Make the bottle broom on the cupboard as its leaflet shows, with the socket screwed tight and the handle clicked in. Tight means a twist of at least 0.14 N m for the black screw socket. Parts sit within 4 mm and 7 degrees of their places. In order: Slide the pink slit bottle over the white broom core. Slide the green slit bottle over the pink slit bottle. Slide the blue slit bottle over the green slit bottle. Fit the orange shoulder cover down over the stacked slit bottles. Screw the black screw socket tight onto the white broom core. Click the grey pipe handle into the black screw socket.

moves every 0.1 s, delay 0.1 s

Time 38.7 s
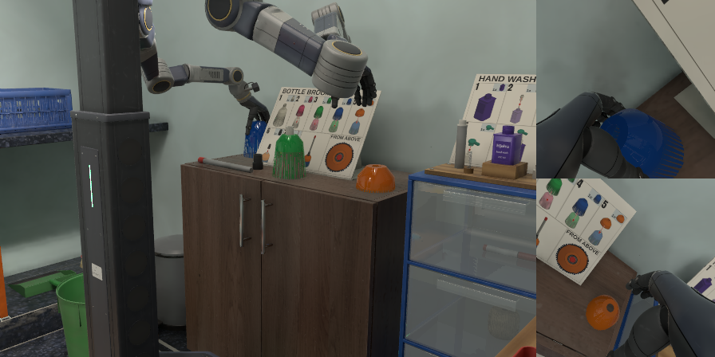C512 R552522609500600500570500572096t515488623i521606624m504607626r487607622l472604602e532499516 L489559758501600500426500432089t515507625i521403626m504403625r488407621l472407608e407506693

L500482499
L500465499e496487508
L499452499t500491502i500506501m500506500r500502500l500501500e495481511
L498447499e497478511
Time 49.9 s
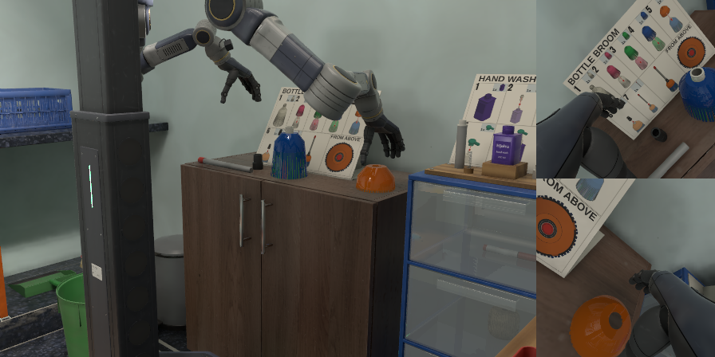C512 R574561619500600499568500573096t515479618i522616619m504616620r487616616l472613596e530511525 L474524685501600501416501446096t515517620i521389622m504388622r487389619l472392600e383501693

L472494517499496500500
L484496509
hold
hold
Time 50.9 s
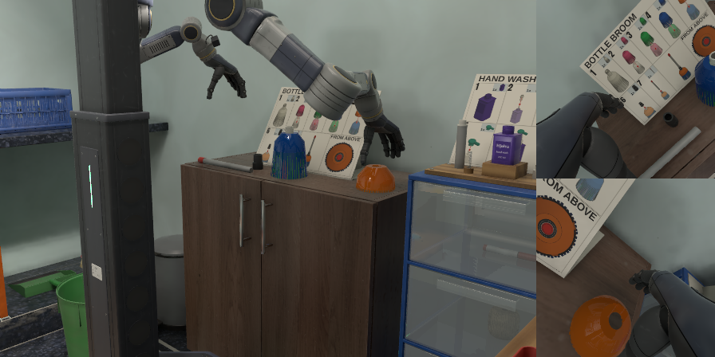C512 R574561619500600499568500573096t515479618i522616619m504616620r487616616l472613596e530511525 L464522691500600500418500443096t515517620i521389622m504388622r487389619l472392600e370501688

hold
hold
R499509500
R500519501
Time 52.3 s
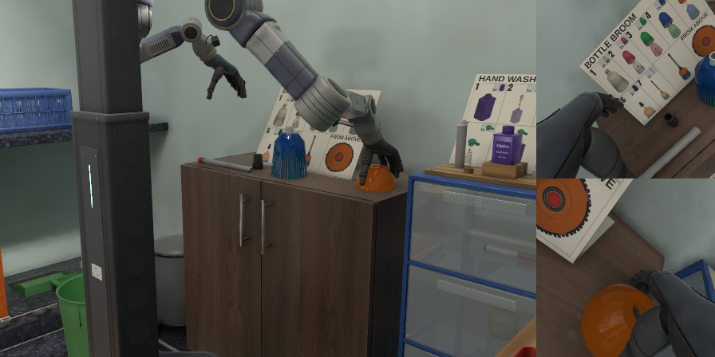C512 R574577619500600500568500574096t515479618i522616619m504616620r487616616l472613596e526517528 L464522691500600500418500443096t515517620i521389622m504388622r487389619l472392600e370501688

Rt500504502i500494503m500495503r500495503l500495503
Ri500496503m500495503r500495503l500492505
Rm500495503r500495503l500494504
Rt500502502i500495503m500495502r500495502l500497502
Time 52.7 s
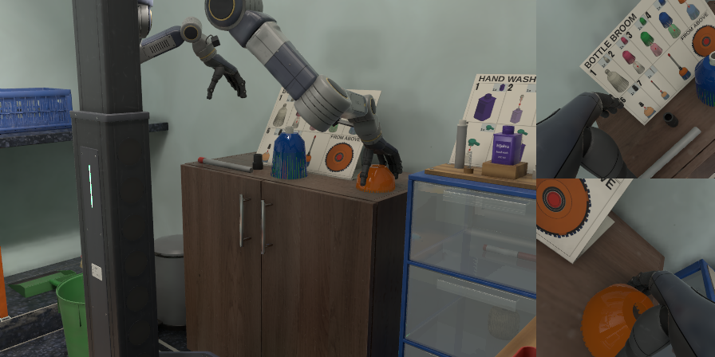C512 R574577619500600500568500574096t515483620i521609623m504609624r487610620l472604602e526517528 L464522691500600500418500443096t515517620i521389622m504388622r487389619l472392600e370501688

Rt500503502i500493502m500495500r500494501l500499501
Rt500504503m500495500r500495500l500496502
Rt501501500i500502500m500495500r500495500l500496502
Rm500494500r500495500l500497501
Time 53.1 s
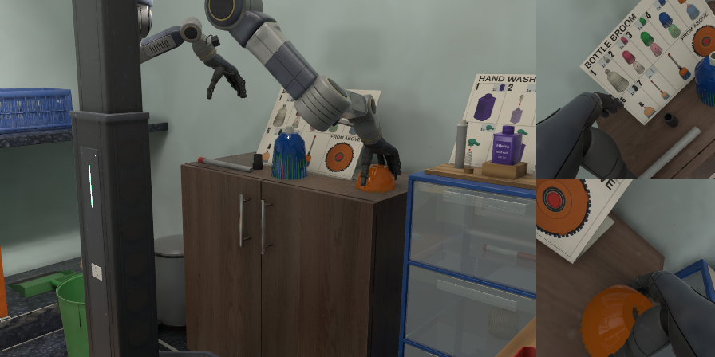C512 R574577619500600500568500574096t515484621i521604624m504602625r488603621l472600605e526517528 L464522691500600500418500443096t515517620i521389622m504388622r487389619l472392600e370501688

Rt500501500i500495501m500499500r500493500l500501499
Rt499508502i500492502r500495500l500498501
Rt499513504i500490503m500500501
Rt499514504m500497501
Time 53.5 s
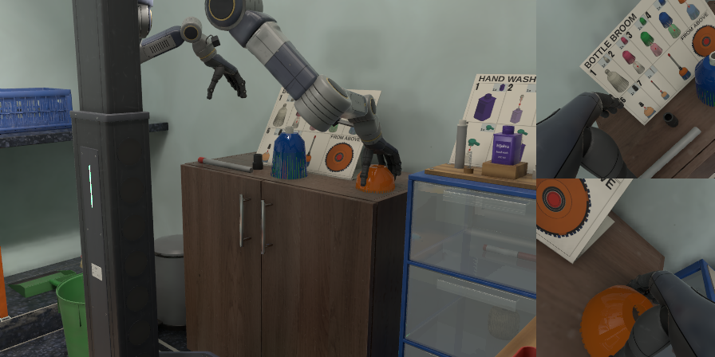C512 R574577619500600500568500574096t515486622i521602625m504601625r488596621l472598605e526517528 L464522691500600500418500443096t515517620i521389622m504388622r487389619l472392600e370501688

Rt500512503i499492502
hold
Rm500497500
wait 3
R498491500t500513504i500489501m500493500r500497500l500498501
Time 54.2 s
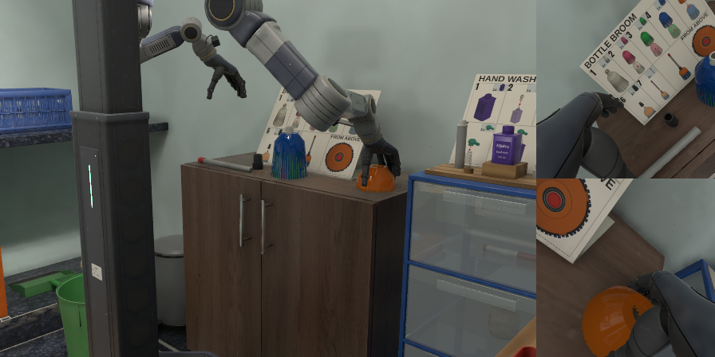C512 R574577619500600500568500574096t515489623i521600625m504600626r488596621l472596606e526517528 L464522691500600500418500443096t515517620i521389622m504388622r487389619l472392600e370501688

R497476501500500500500r500495500l500496502e508491497
R490465506500498500500e512487498
R478462514500495500500
R469463521500493500500
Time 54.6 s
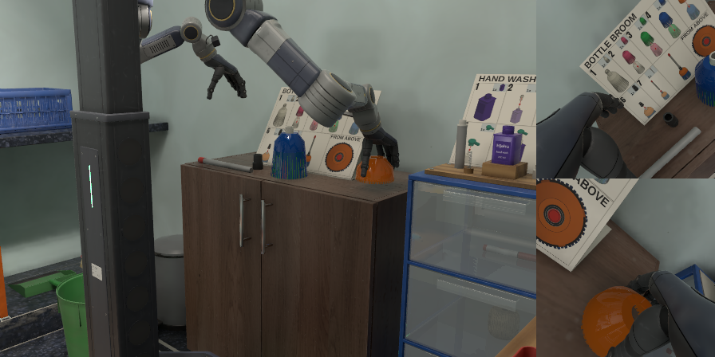C512 R572568621500600500567500574094t515489623i521598625m504598626r488593621l472593608e529514527 L464522691500600500418500443096t515517620i521389622m504388622r487389619l472392600e370501688

R465466524500492500500
R463469524500492500500e515491515
R463470524500492500500
R464470524500491500500
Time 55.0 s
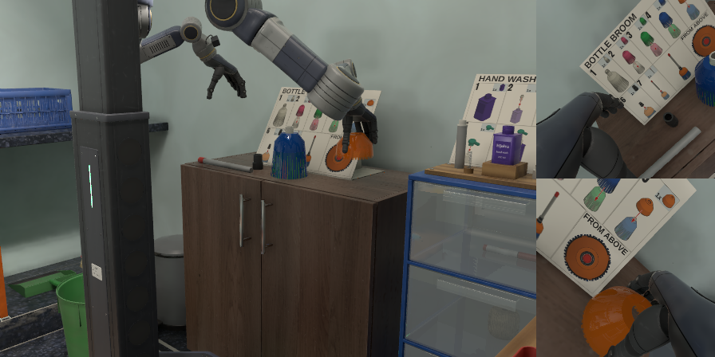C512 R556551632500600500557500582092t515491624i521597625m504597626r488592621l472592608e536510533 L464522691500600500418500443096t515517620i521389622m504388622r487389619l472392600e370501688

R463469524500491501500
R463469524500492501500e517487529
R463470524500492500500e517485533
R462473525500491500500t500510502r500498500e514486536
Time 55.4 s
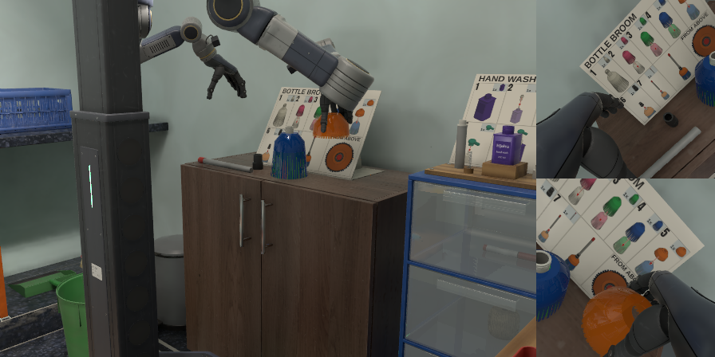C512 R540538643500600500546500589091t515491624i521597625m504597626r488592621l472592608e543504546 L464522691500600500418500443096t515517620i521389622m504388622r487389619l472392600e370501688

R460477526500491500500e510489540
R459484527500491500500e506492540
R458494528500490500500e502494540
R465504522500492500500t499509502r500497501e498499531
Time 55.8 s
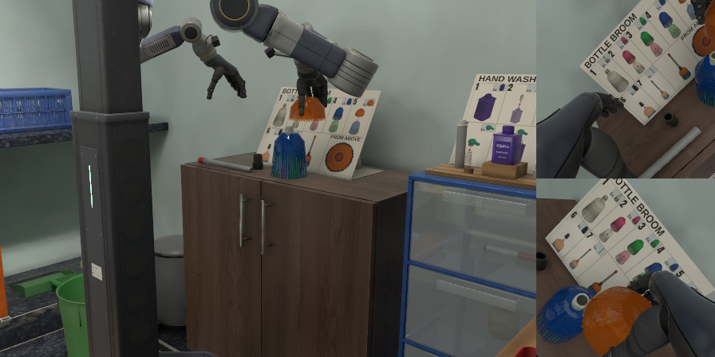C512 R523530655500600500533500594089t515492624i521597625m504596626r488591621l472592608e546500563 L464522691500600500418500443096t515517620i521389622m504388622r487389619l472392600e370501688

R478515513501495500500e495506515
R490516505
R497508500r500499500
hold
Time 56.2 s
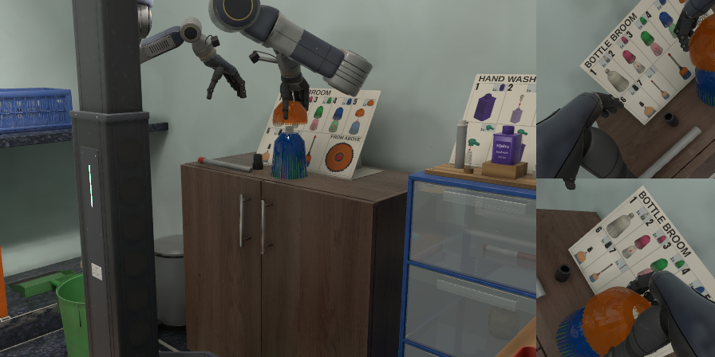C512 R514535661500600500527500596090t515492624i521596625m504596626r488591622l472592608e544502567 L464522691501600500418500443096t515517620i521389622m504388622r487389619l472392600e370501688

hold
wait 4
R500500499
hold
hold
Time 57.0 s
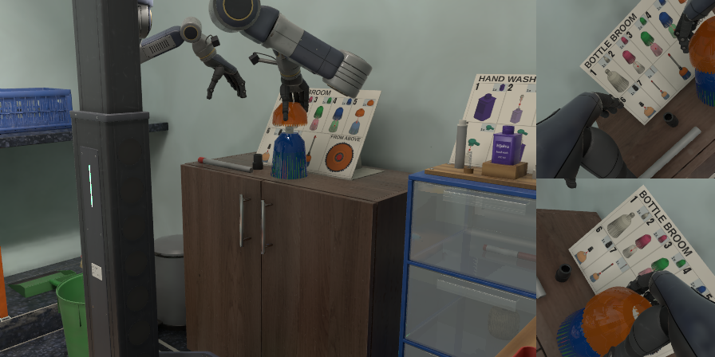C512 R515535661500600500527500596090t514492624i521596625m504596626r488591622l472592608e544503567 L464522691500600500418500443096t515517620i521389622m504388622r487389619l472392600e370501688

hold
R500510499
R499521499
R499528499500500501500
R499529499
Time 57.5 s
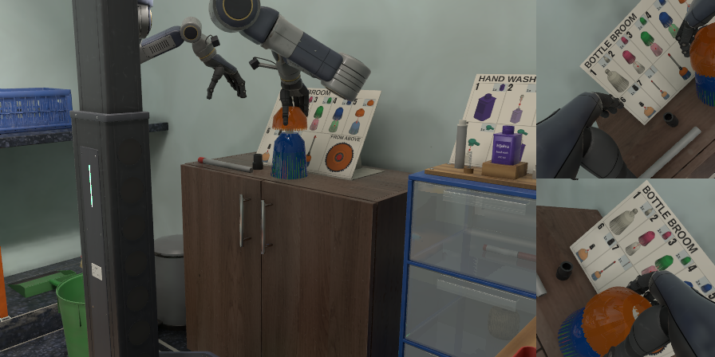C512 R514541661500600500527500596090t514492624i521596625m504596626r488591622l472592608e542507565 L464522691501600500418500443096t515517620i521389622m504388622r487389619l472392600e370501688

R500527499500500500500e494509495
R500521499
R500513499
R499505499
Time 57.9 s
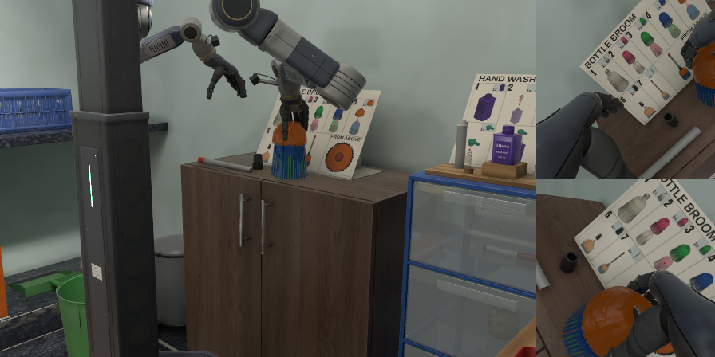C512 R514551661500600500527500596091t514491624i521597625m504597626r487591622l472592608e540510564 L464522691501600500418500443096t515517620i521389622m504388622r487389619l472392600e370500687

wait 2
Rt500508502i500494501m500497500r500499500
Rt500503501i500498500m500499500r500499500
Rt500499500i500501500m500501500r500501500l500501500
Rt500498499i500502500m500502500r500502500l500502499
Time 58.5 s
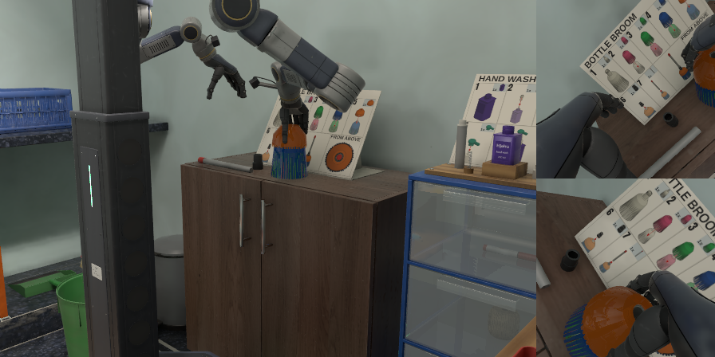C512 R514552661500600500527500596095t514488623i521598625m504598625r487592622l472592608e539510563 L464522691501600500418500443096t515517620i521389622m504388622r487389619l472392600e370501687

Rt500497498i500503500m500503500r500503500l500503499
hold
Rt500499499
R500499499t500501500i500504499m500505500r500507500l500506497
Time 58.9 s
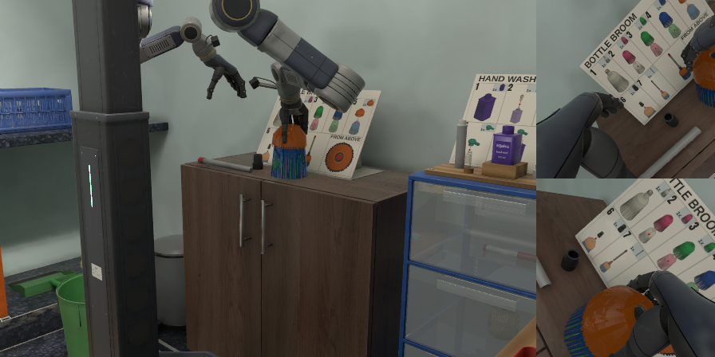C512 R514553661500600500527500596096t514485621i521601625m504600625r487595622l472594607e539510563 L464522691500600500418500443096t515517620i521389622m504388622r487389619l472392600e370501687

Rt500502501r500511500l500508496
hold
Rt500501501l499506497
R500499499i500501500m500499500r501497500l500501500
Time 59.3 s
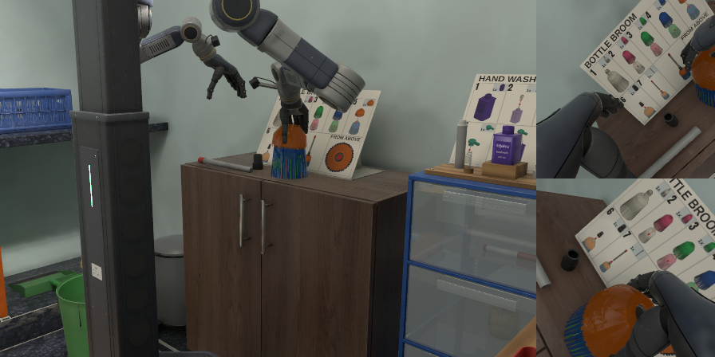C512 R514553661500600500527500596096t514486622i521606624m504605626r487605622l472601604e539510563 L464522691501600500418500443096t515517620i521389622m504388622r487389619l472392600e370501687

Rt501506501i500498500m500498500
Rt501511502i499495501m500496500
Rt501509502
Rt500507502i500495502
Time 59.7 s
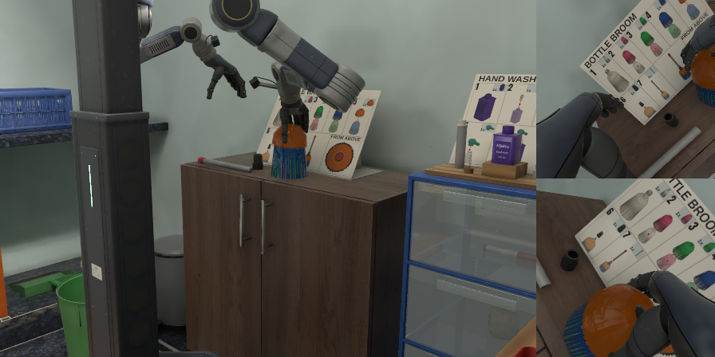C512 R514552661500600500527500596096t515489623i521605624m504604625r488602622l472601604e539510563 L464522691500600500418500443096t515517620i521389622m504388622r487389619l472392600e370501687

Rm500497501
Rt499506502
Rr500499500l500499500
Rt500504502i500497502m500497500r500497500l500498501
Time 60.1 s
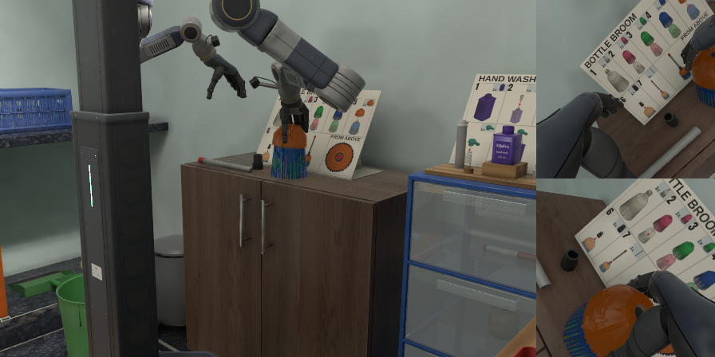C512 R514552661500600500527500596096t514490623i521604624m504602626r488601622l472601604e539510563 L464522691501600500418500443096t515517620i521389622m504388622r487389619l472392600e370501687

R500499499t500502501i500498501m500498500
R499498499500500499500t501501501i500498501
R498498499498500496500t501502501i500498501m500501500
R497499498497500493500t501502501m500500499
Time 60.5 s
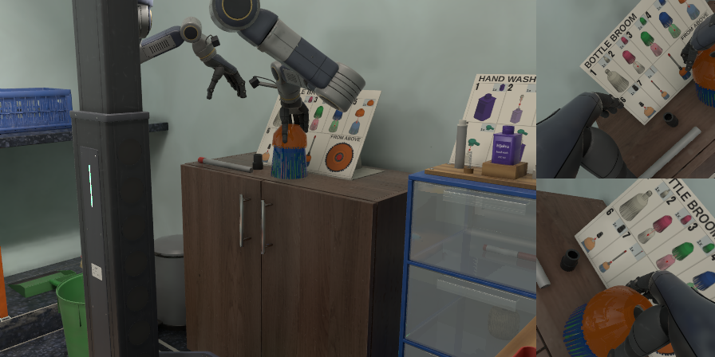C512 R514552661502600499527501596096t514486622i522605625m504601626r488599622l472599605e540510565 L464522691500600500418500443096t515517620i521389622m504388622r487389619l472392600e370501687

Ri500499500
hold
R500502499i499500500
R500505499t500503501m500501500
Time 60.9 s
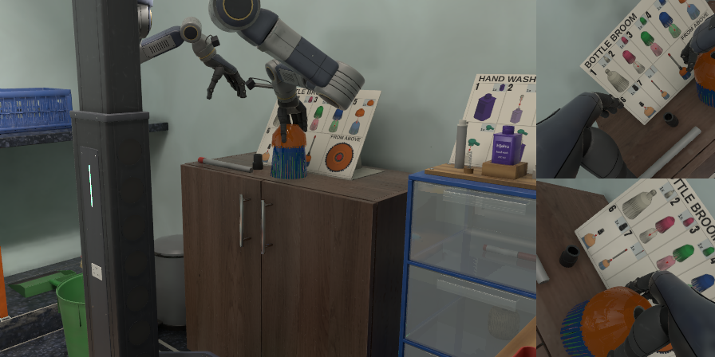C512 R514552661506600497527501596096t515485622i521603625m504601625r488599622l472599605e540509566 L464522691501600500418500443096t515517620i521389622m504388622r487389619l472392600e370501687

R500505498
R500504498
Ri501499500
R500502499
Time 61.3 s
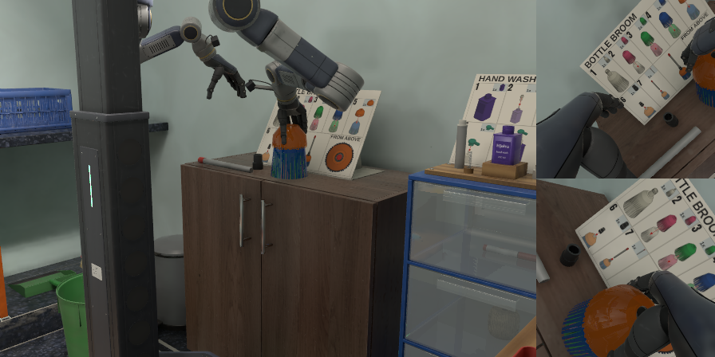C512 R514553661506600497527501596096t515486622i521606624m504602625r488599622l472599605e539510566 L464522691501600500418500443096t515517620i521389622m504388622r487389619l472392600e370501687

hold
hold
R500501498
R500499498
hold
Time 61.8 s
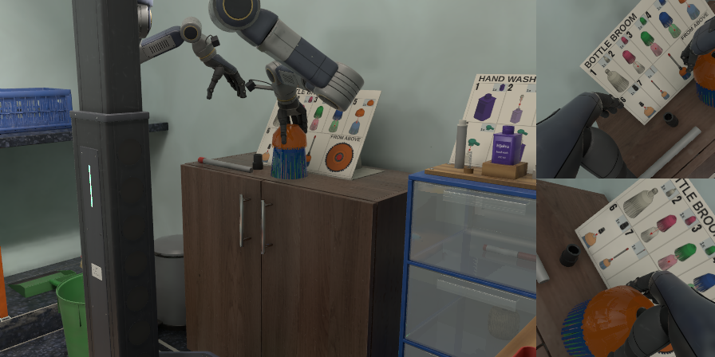C512 R514553661506600497527501596096t515484622i522604625m504602625r488599622l472599605e539510566 L464522691501600500418500443096t515517620i521389622m504388622r487389619l472392600e370501687

hold
Ri499501499
hold
hold
R499499499
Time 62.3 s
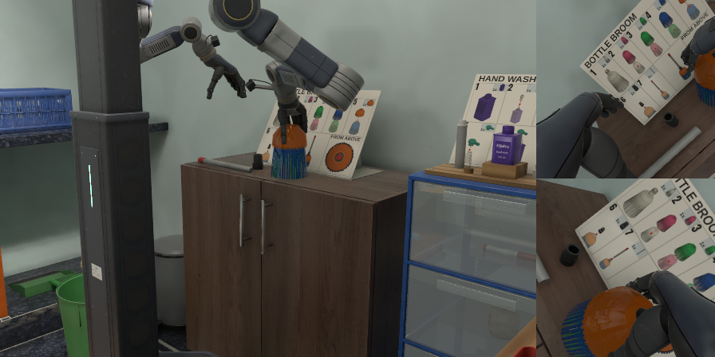C512 R514553661506600497527501596096t515484622i521604625m504602625r488599622l472599605e539510566 L464522691501600500418500443096t515517620i521389622m504388622r487389619l472392600e370501687

R499497499
R499496499498500499500
R499495499496500498500
R499496499497500498500
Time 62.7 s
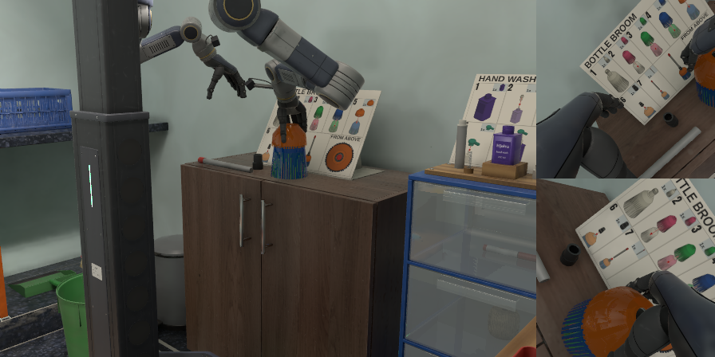C512 R514552660507600494527504596096t515484622i521603625m504602625r488599622l472599605e540508569 L464522691500600500418500443096t515517620i521389622m504388622r487389619l472392600e370501687

R499499499
R499503499
R500505499
R500504499
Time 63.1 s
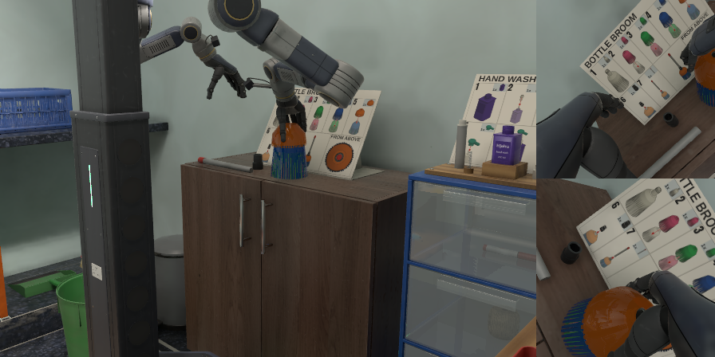C512 R513552660508599493527504596096t515485622i521603625m504602625r488599622l472599605e540508569 L464522691501600500418500443096t515517620i521389622m504388622r487389619l472392600e370501687

R500502499
R500501498
hold
hold
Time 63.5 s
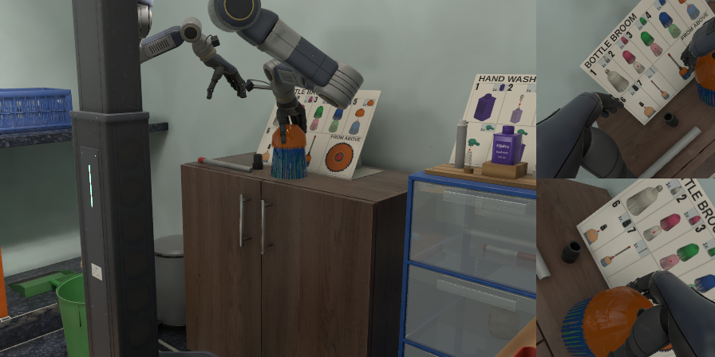C512 R514553660508599493527504596096t515485622i521603625m504602625r488599622l472599605e539509569 L464522691501600500418500443096t515517620i521389622m504388622r487389619l472392600e370501687

hold
R500505499
R500509499
R499510498
R500509498e500500500
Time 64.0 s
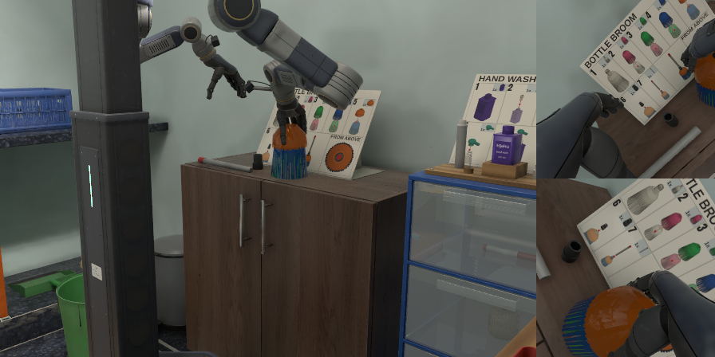C512 R514555661508599493527504596096t514484622i521604625m504602625r488599622l472599605e539510569 L464522691501600500418500443096t515517620i521389622m504388622r487389619l472392600e370501687

R500507498
hold
Ri500501500r500501500
hold
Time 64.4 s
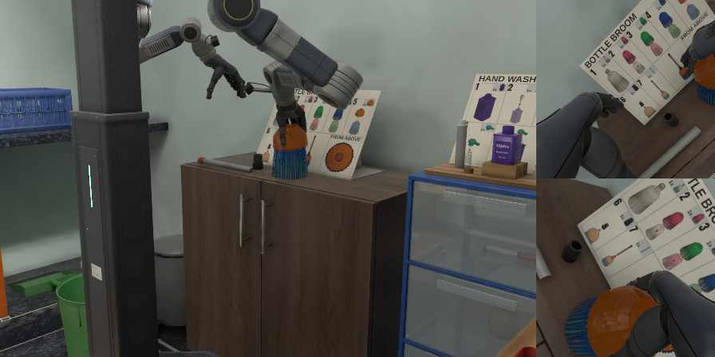C512 R513555661508599494527504596096t514481620i521605624m504604625r488600622l472599605e539509569 L464522691501600500418500443096t515517620i521389622m504388622r487389619l472392600e370501688

hold
R500502498
R499498499500500500500
R500496500500500500500t501508503r500499500
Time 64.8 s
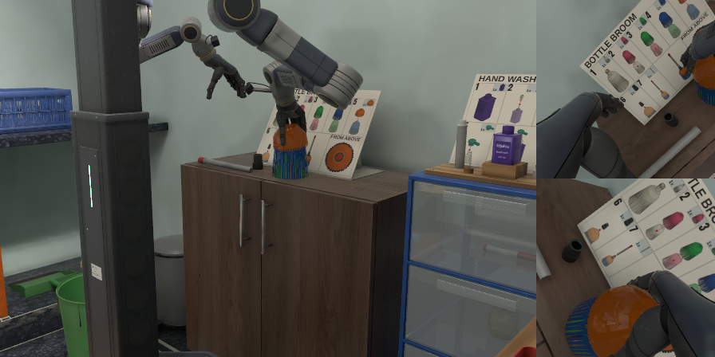C512 R513555661508599493527504596096t514481620i521607624m504605624r487602621l472599605e539509569 L464522691501600500418500443096t515517620i521389622m504388622r487389619l472392600e370501688

R500495500499500501500
R500496499497500503500
R501498499495500505500r500499500
R501500500494500506500
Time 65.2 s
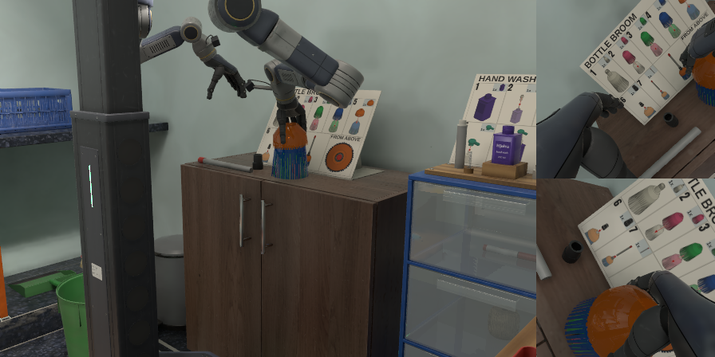C512 R514554661505599490527508596096t515483621i521607624m504605625r488602621l472599605e540508571 L464522691501600500418500443096t515517620i521389622m504388622r487389619l472392600e370501688

R501500501495500506500
R500499500497500503500
R500499499499500501500
hold
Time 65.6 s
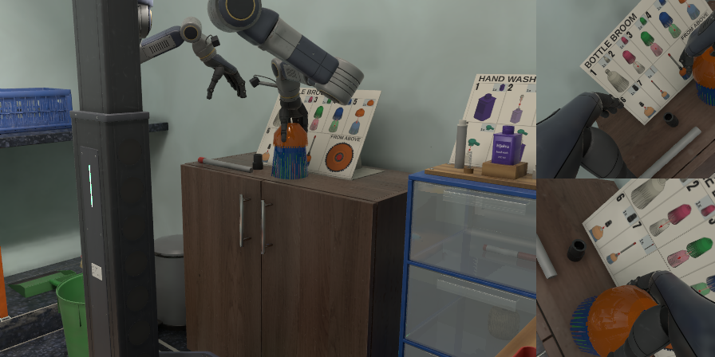C512 R514554661499599484526516595096t515484622i521606624m504605625r488601621l472599605e540507573 L464522691500600500418500443096t515517620i521389622m504388622r487389619l472392600e370501688

hold
Rt499504501
hold
hold
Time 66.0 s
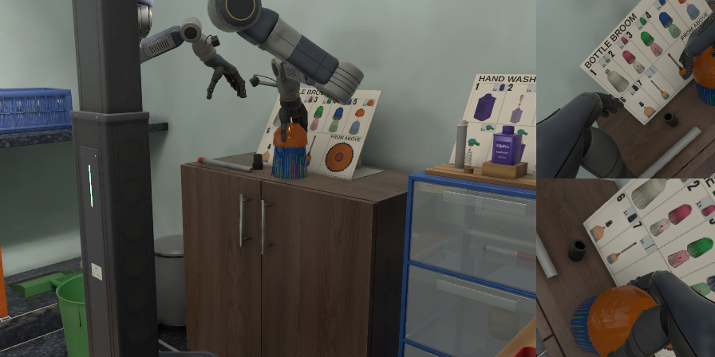C512 R514554661498599484526516595096t515485622i521606624m504604625r488601621l472599605e540507573 L464522691501600500418500443096t515517620i521389622m504388622r487389619l472392600e370501688

R499500498498500501500t500504502i501499501m500497501r500499500
R499500497497500501500
R500500498498500501500t500504501m500498500
R500501499i500501500
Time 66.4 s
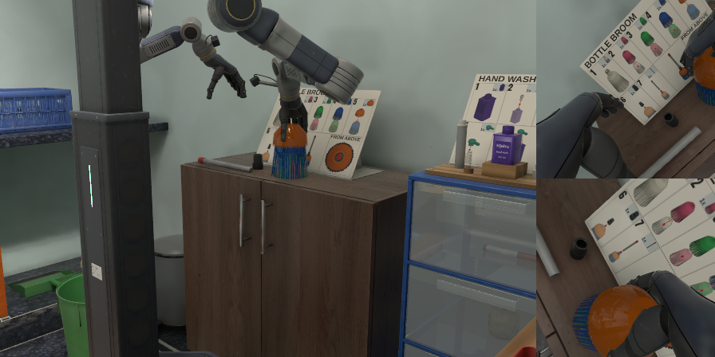C512 R513554660497598481526519595096t515484621i522605624m504605625r487601621l472599605e540506573 L464522691501600500418500443096t515517620i521389622m504388622r487389619l472392600e370501688

R500501499t499506502
R500502499t499506502
R500504499t499505502i500498501
R500505499t500504502
